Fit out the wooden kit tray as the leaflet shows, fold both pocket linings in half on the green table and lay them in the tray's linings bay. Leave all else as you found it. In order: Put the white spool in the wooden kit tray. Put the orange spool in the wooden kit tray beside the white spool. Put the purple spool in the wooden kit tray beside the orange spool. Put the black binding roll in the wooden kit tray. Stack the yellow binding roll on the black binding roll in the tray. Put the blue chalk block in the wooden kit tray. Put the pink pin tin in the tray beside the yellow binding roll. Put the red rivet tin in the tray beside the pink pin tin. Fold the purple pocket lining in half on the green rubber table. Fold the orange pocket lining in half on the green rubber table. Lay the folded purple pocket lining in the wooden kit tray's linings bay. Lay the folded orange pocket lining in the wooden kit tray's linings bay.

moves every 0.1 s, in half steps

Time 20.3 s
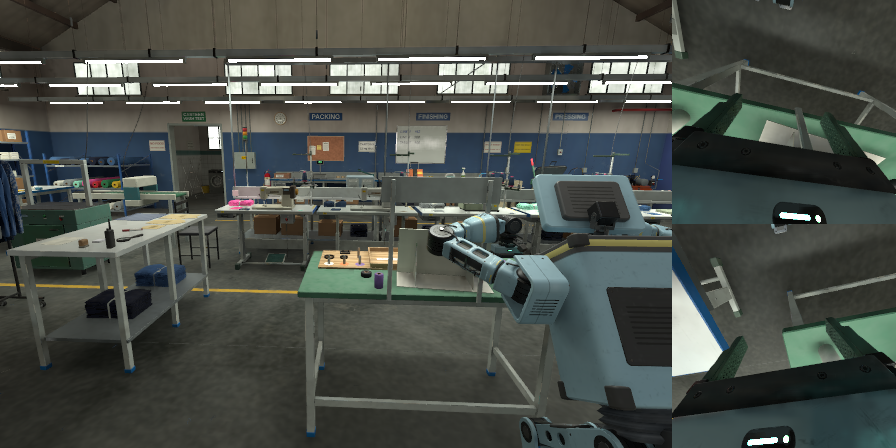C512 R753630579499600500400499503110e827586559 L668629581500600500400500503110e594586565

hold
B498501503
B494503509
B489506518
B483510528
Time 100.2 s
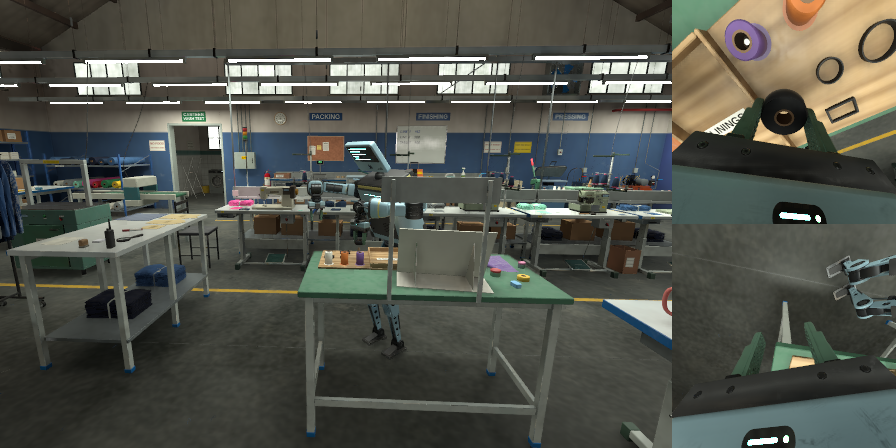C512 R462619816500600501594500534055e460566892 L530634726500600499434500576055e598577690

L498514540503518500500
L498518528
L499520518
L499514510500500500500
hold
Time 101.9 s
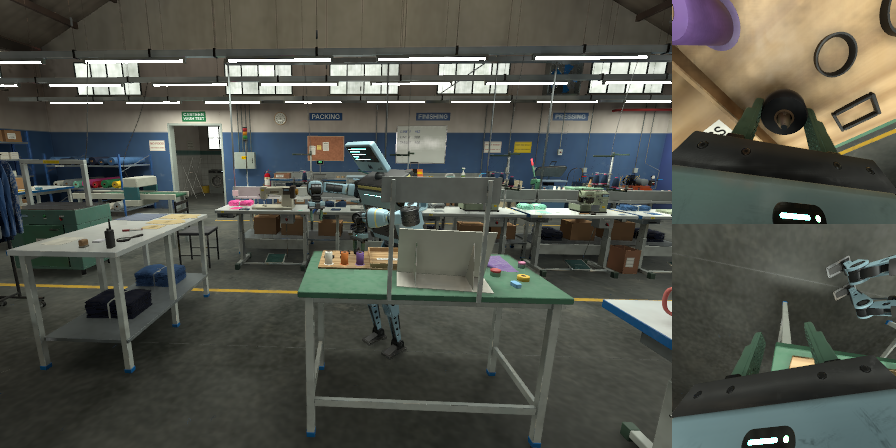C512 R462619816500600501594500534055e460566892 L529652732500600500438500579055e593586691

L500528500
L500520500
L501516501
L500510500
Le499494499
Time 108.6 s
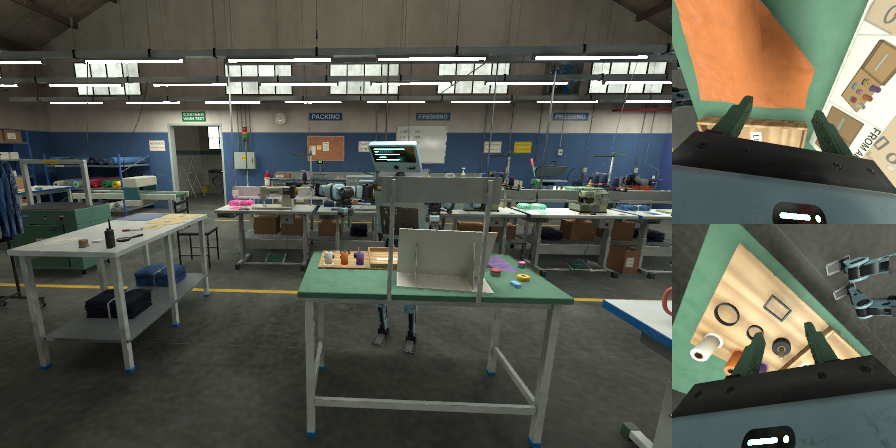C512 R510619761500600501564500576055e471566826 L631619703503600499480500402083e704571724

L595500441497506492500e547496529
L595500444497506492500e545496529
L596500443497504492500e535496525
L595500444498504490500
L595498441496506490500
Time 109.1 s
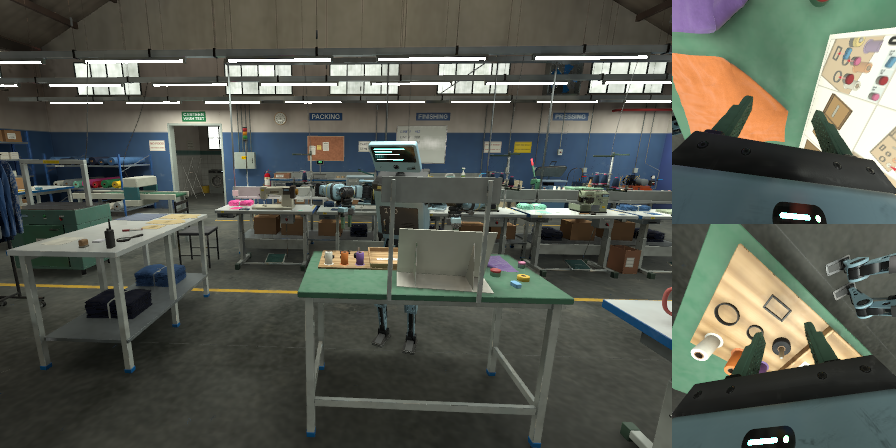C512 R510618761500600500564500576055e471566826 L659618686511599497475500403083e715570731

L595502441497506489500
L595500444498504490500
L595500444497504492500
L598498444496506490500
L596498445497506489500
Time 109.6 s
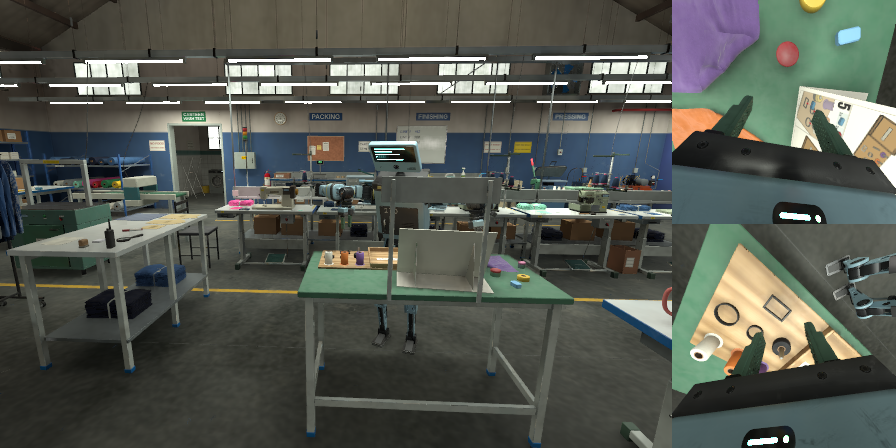C512 R510619761500600501564500576055e471566826 L683619672519598494471500404083e719572735

L598498447496506490500
L598498447496506490500e501494501
L599498451497504492500e500492503
L598500455496504493500
L600506460497504492500
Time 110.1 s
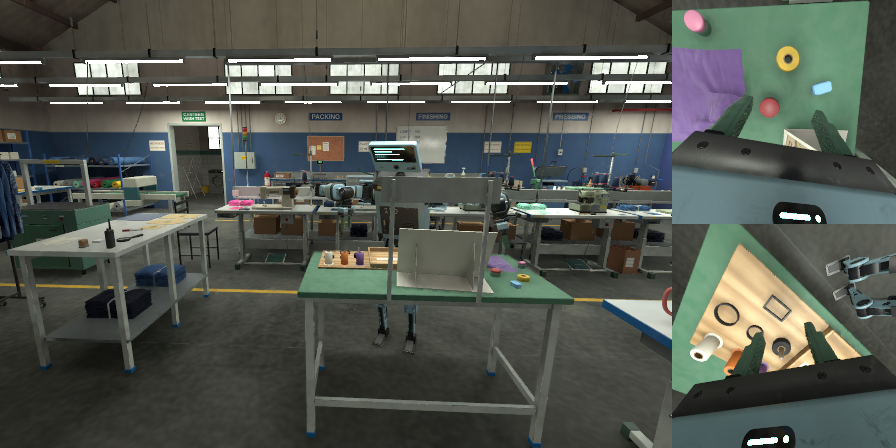C512 R510619761500600501564500576055e471566826 L712619657526596491466500406083e719571735

L598512464496506490500
L580530471496506493500
L559548479497504494500
L535562486
L518566493
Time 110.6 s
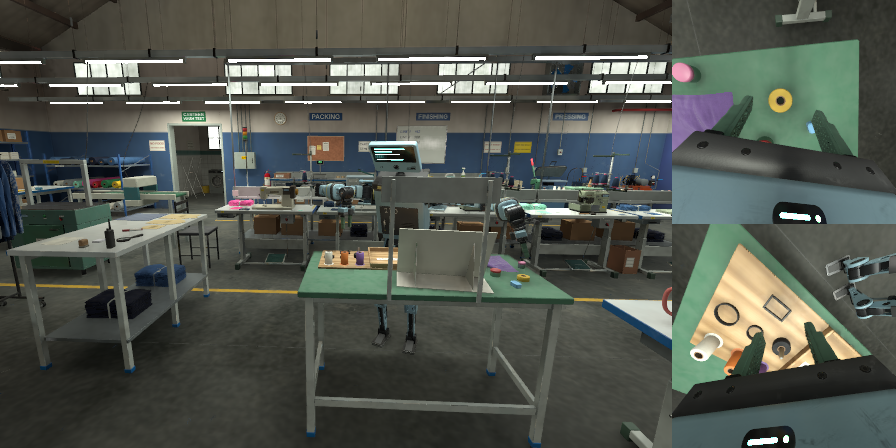C512 R511619761500600501564500576055e471566826 L732628650531594488462501407083e717574733

L507554496
L501536499
L499516499
hold
L499500499
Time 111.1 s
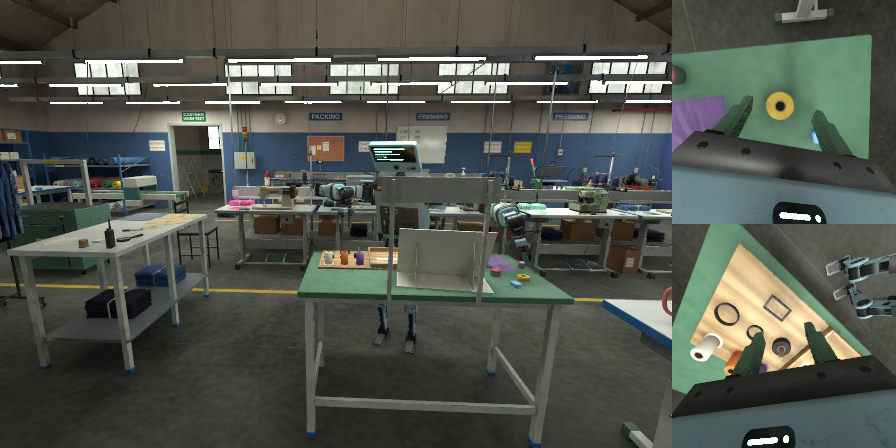C512 R510619761500600501564500576055e471566826 L733637650532594488463500407083e716577733

L500500500
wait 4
L497500500
hold
hold
hold
L500510500
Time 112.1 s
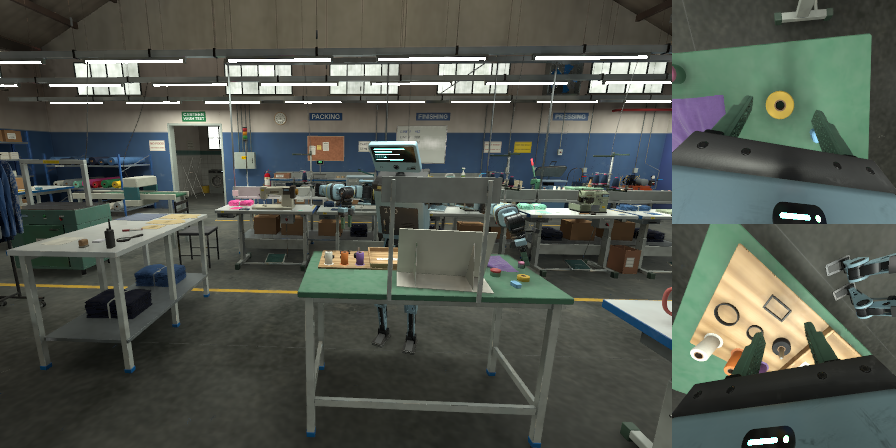C512 R510619761500600501564500576055e471566826 L732637650532594488463500407083e716577733

L500524500
L497544500e494508497
L497558500499500499500
L497558500
L500552503
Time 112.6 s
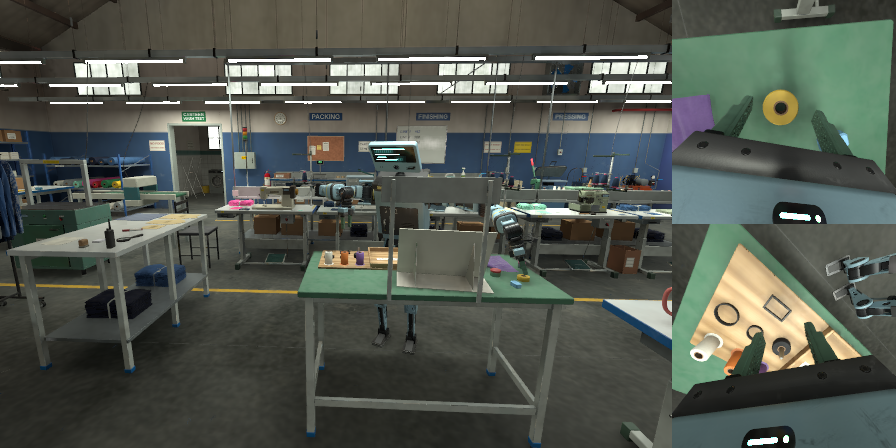C512 R510619761500600501564500576055e471566826 L732650650532594487463500407083e715581732

L501546501
L500540500
L497532500
L499524501
L500514500
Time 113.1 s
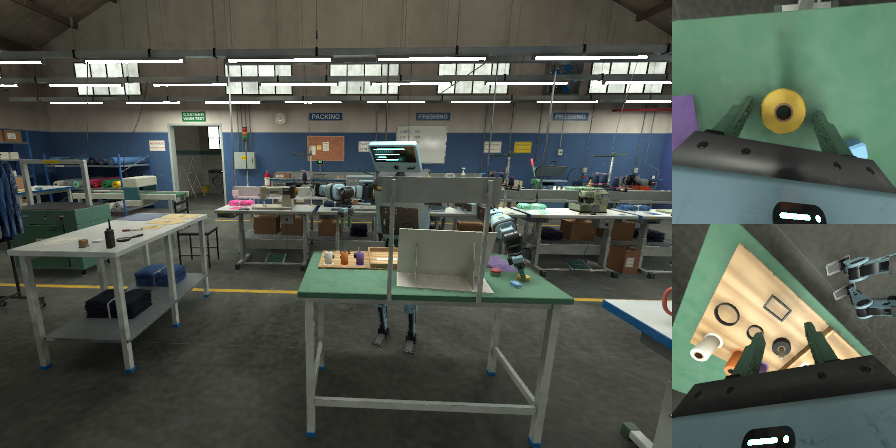C512 R510619761500600501564500576055e471566826 L732658650532594487463500407083e713585731

hold
hold
L500498500500500500470
hold
L500500500
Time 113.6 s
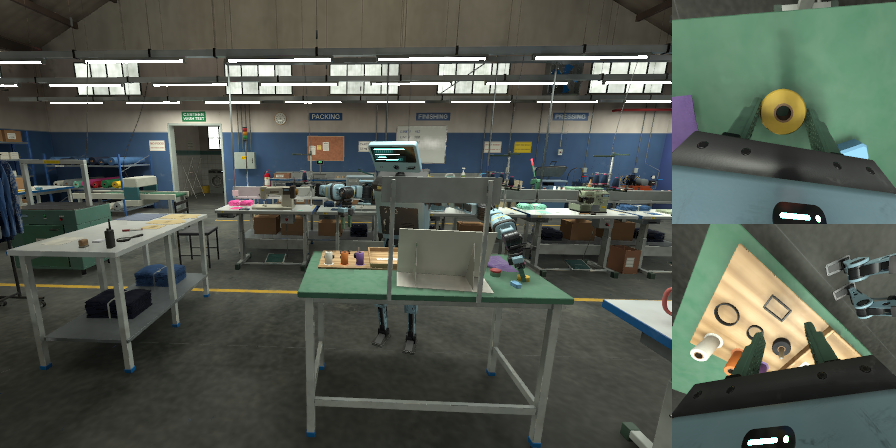C512 R510619761500600501564500576055e471566826 L732659650532594487463500407061e712585731

hold
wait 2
R494500506 L500488500500500500496
R486500514 L500472500
R474500530 L500442500
R461500546 L500418500
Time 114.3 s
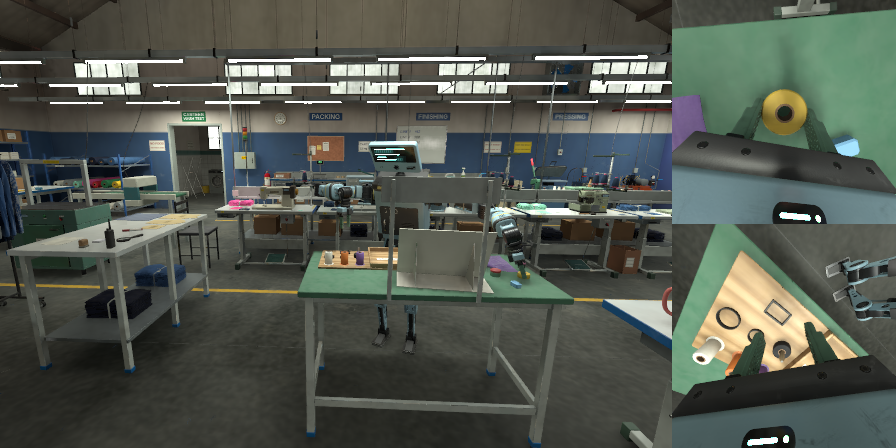C512 R508619764500600501564500576055e469567830 L732653650532594487463500407056e714583732

R450500558 L501400501
R445500564 L501394501e514458508
R448500561 L500390500
R454500551500500500500 L500390500
R470500535 L496392502
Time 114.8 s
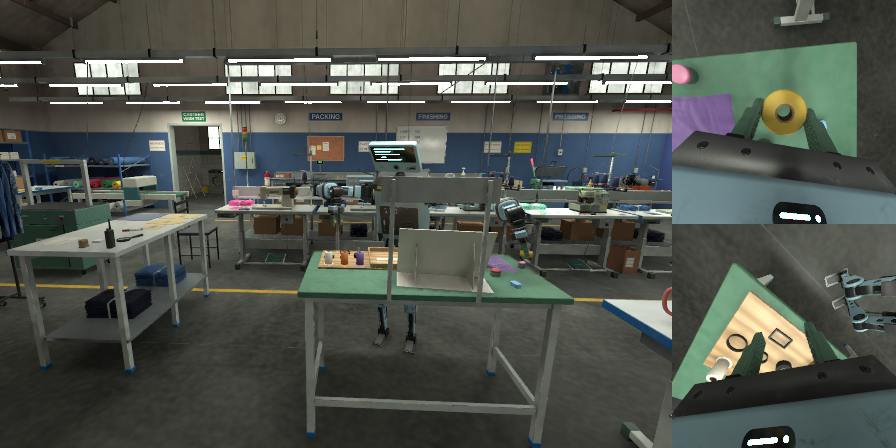C512 R494619780500600500565500576055e466569850 L732624650532594487463500407056e718573734

R483500520500500500500 L487396502
R492500509 L469406506500506500500
R497500503 L448424514500514500500
L427450521500522500500
L409474526501528501500e514492511
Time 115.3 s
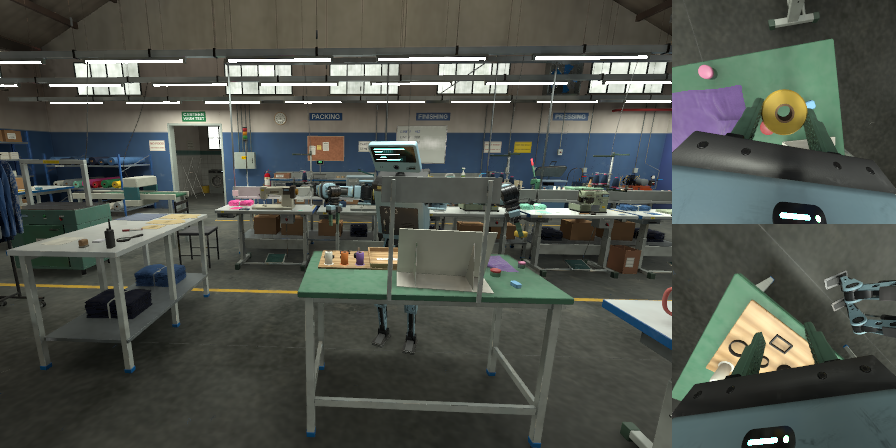C512 R492619783500600500565500576055e466570854 L721601653530594483454499411056e719567735

L400492529501528501500e512494511
L396498534500526500500
L395502538501526501500
L395504538501528501500
L395504538501532501500
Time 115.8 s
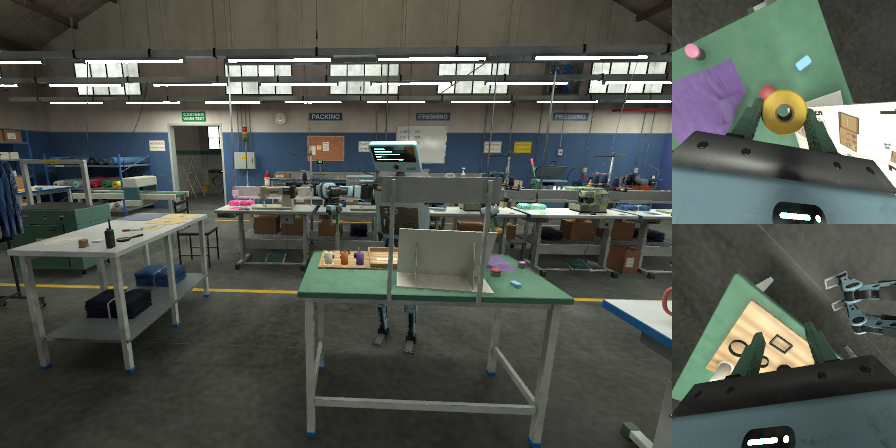C512 R492619783500600500565500576055e466570854 L693600662525594476432500426056e721567737

L395504538501536501500
L396502539501536501500e487492488
L395502541501534501500e480490483
L395500541501532501500e477494481
L395500541501532501500e468492475
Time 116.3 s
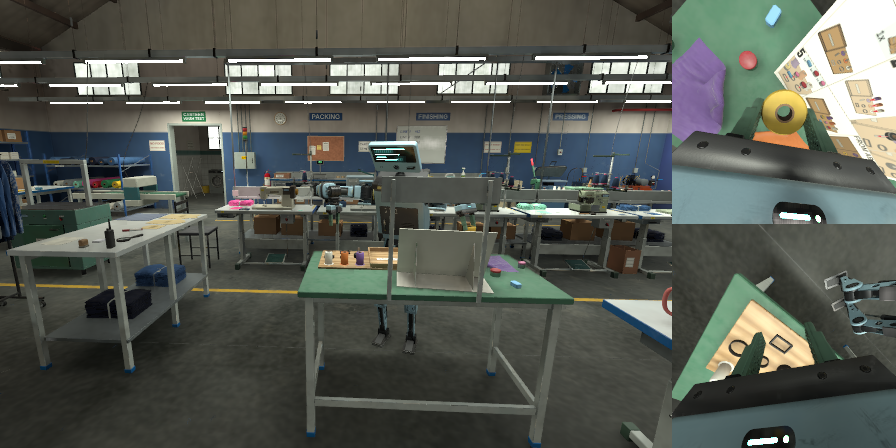C512 R492619782500600500565500576055e466570854 L668600672517594470414500449056e717566733

L396502542500530500500e463492473
L396502542500530500500e458490471
L396502542501530501500e455488471
L398500543501530501500
L396500545500532500500
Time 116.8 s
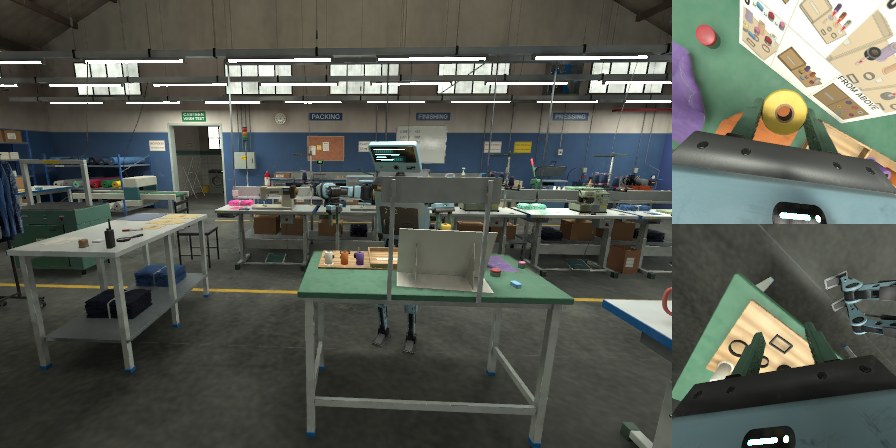C512 R492619782500600500565500576055e466570854 L637601685507594467402500478056e705563726

L396500542500532500500
L396500542500530500500
L396498542500530500500
L398500543501530501500e425488478
L398500543501530501500e423486482
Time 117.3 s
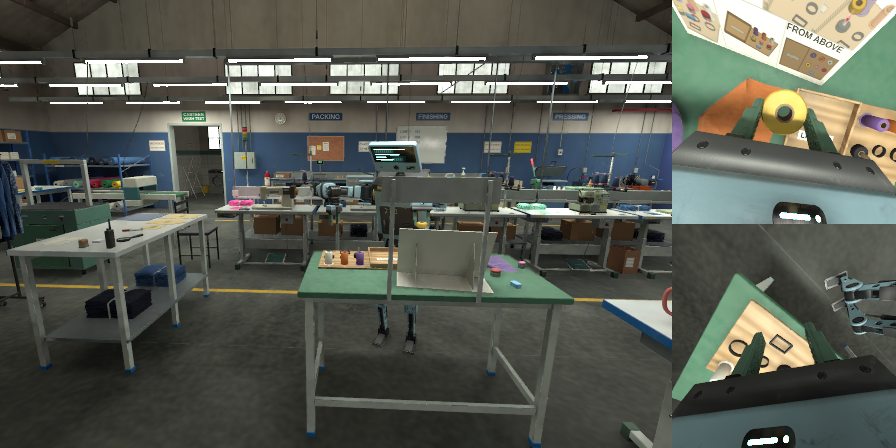C512 R492619782500600500565500576055e466570854 L609600696498594466400500507056e686561718

L398500543500530500500e420488485
L398500543500532500500
L396500545500532500500
L396498545500530503500
L398500543500530503500
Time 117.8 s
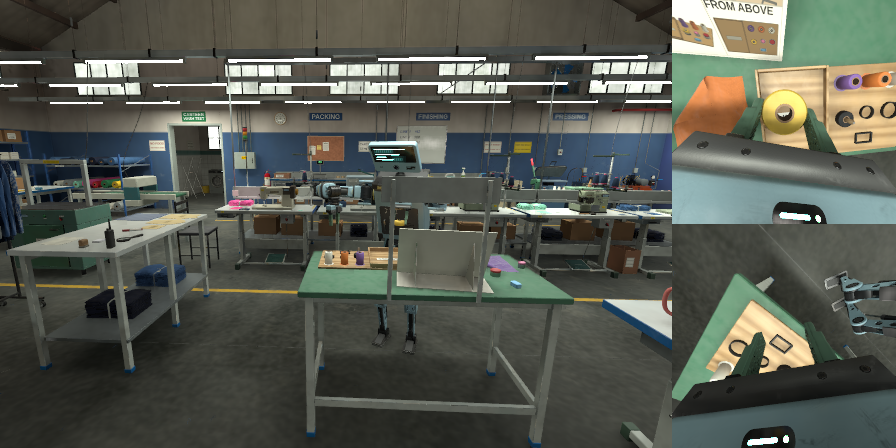C512 R492619782500600500565500576055e466570854 L581600708488594468407500536056e662559715

L398500543500530500500e415494508
L396500545500530500500e413494513
L396500545500530500500e413494519
L399500545499532501500
L399502545499532501500
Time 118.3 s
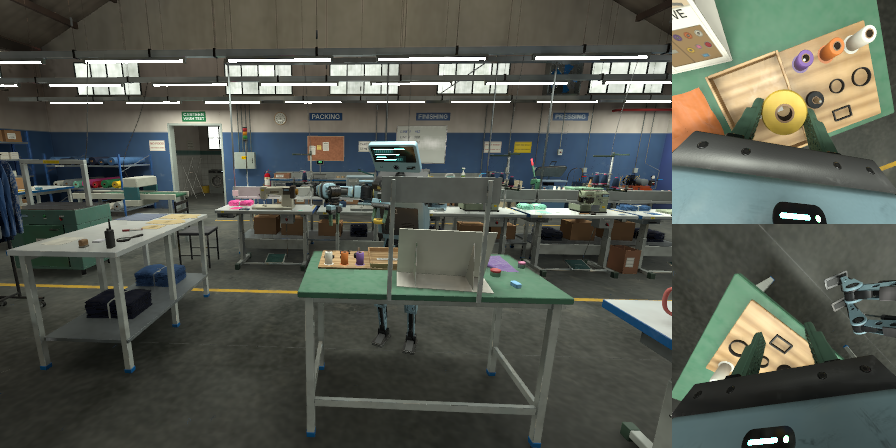C512 R492619783500600500565500576055e466570854 L553601720480594473421500561056e638558720

L401512543501534501500
L408526542501534501500
L427542533499524501500
L448556522499514501500
R500500500 L468566513
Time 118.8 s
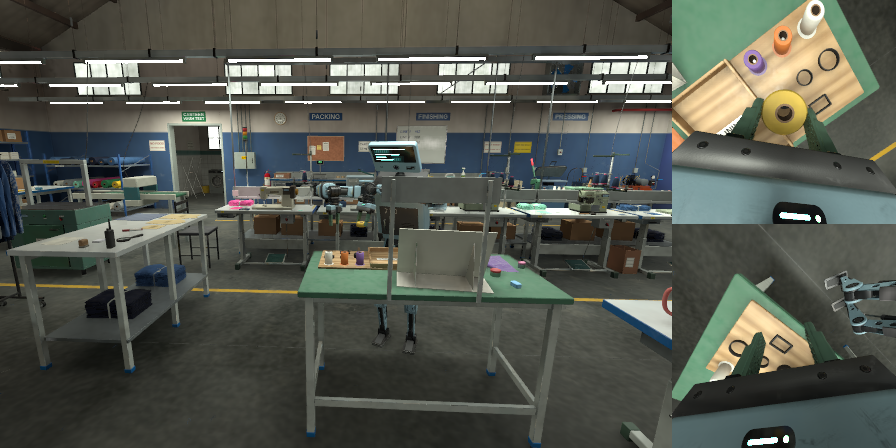C512 R492619783500600500565500576055e466570854 L531609730474594479438500578056e620564727

L483572506e483532506
L493574504
L499574501
L500576500
L500570500
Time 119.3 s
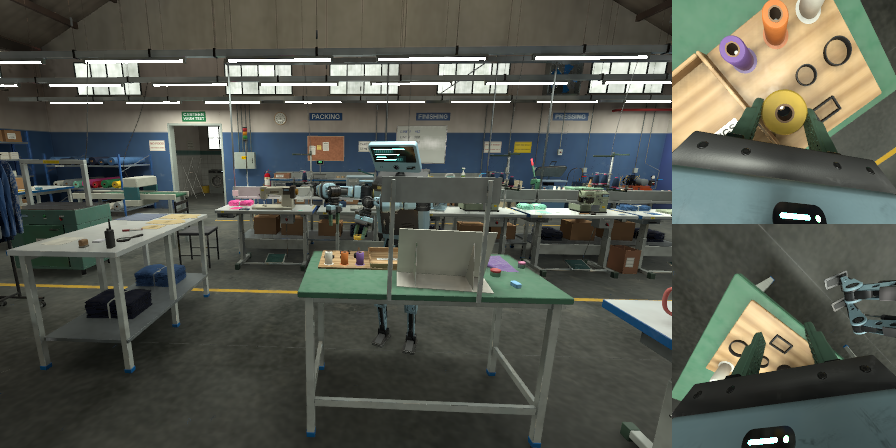C512 R492619782500600500565500576055e466570854 L529629731473594479438500579056e618575728

L500554500
L500536500
L501518499
hold
hold
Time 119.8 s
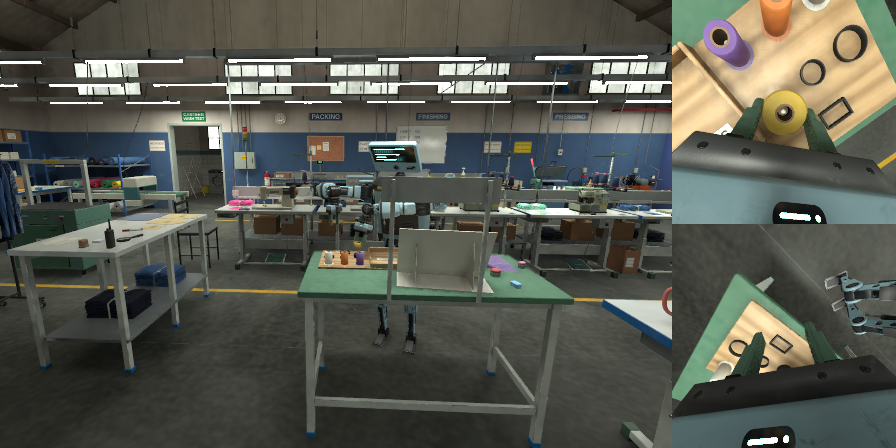C512 R492619782500600500565500576055e466570854 L529638731473594479438500579056e618580728

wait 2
L502506504
L504514507
L503522506
L501528501
L500534500
